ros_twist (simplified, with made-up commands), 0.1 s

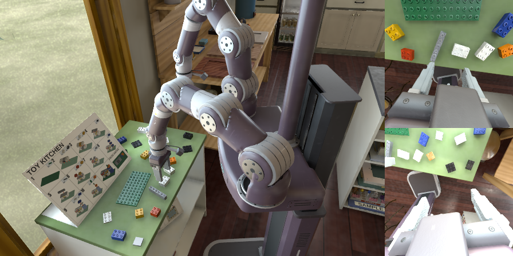R 262 -399 305, 0 0 -100, 0 -100 0, 94. L 377 -151 107, -1 1 -100, -41 -91 0, 62. Base. Camera 230 659 945, 1 -80 -60, -100 3 -5

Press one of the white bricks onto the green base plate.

right_twist: {linear: {x: 0.000, y: 0.000, z: 0.000}, angular: {x: 0.00, y: 0.00, z: 0.00}}
right_gripper: {position: 0.094}
left_twist: {linear: {x: 0.028, y: -0.107, z: -0.151}, angular: {x: -0.02, y: -0.01, z: -0.25}}
left_gripper: {position: 0.062}
cmd_vel: {linear: {x: 0.000, y: 0.000}, angular: {z: 0.00}}
